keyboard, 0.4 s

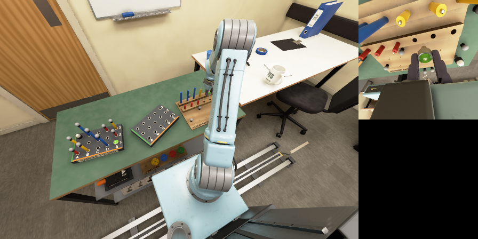R 183 593 632, 0 100 1, 90 0 43, 26. Camera 698, 0 81 58, 100 0 0

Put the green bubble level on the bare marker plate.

> a77 r18 s42 x26
